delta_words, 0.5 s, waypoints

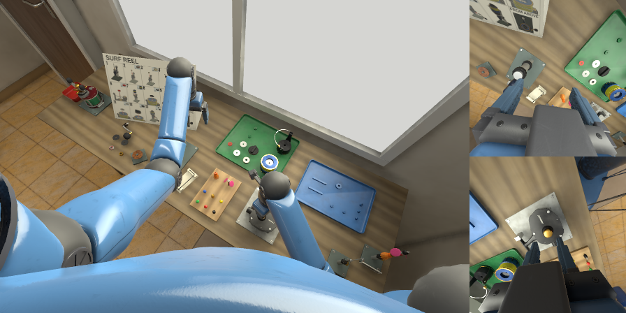R 102 758 213, 0 100 0, -74 0 -67, 36. L -160 679 544, 0 100 0, 99 0 -12, 94. Base. Camera 896, 0 87 49, 100 0 0

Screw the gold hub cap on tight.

R up 20 tipaway 0 open 58 L right 0 B500500500
